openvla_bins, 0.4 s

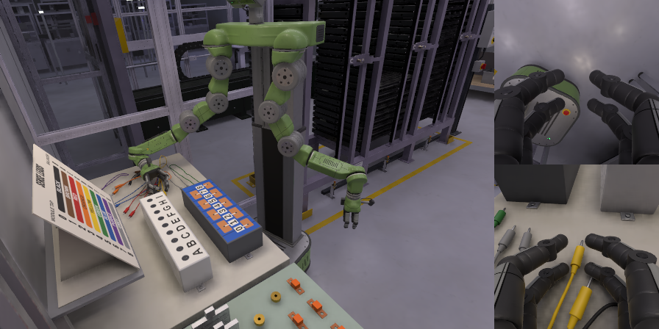R -395 112 1360, 62 67 -41, -75 36 -55, 18, tips 18 -16 147, 18 17 147, -18 16 146, -18 -17 147. L 473 270 1346, 6 87 49, -22 49 -85, 26, tips 18 21 147, 18 -21 147, -18 -21 147, -18 21 147. Base. Camera 1586, -6 -87 -49

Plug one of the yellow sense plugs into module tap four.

128 129 129 128 128 128 33 128 130 128 128 127 128 128 128 128 128 130 128 128 128 128 128 128 128 52 128 128 128 128 128 128 128 128 128 128 128 128 128 128 128
